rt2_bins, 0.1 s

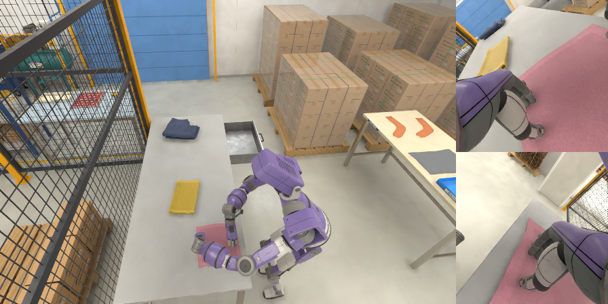R 353 0 818, 0 0 -100, -2 100 0, 43, tips 15 18 125, 21 75 125, 4 76 125, -12 76 121. L 548 4 817, 0 0 -100, -2 100 0, 43, tips 15 -18 124, 21 -75 125, 4 -75 125, -13 -77 122. Base. Camera 474 728 2262, -8 -73 -68, -99 11 1

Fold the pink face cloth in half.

0 128 128 129 128 128 128 143 128 128 128 128 128 128 128 128 128 128 128 128 128 128 129 128 128 128 142 128 128 128 128 128 128 128 128 128 128 128 128 128 128 128
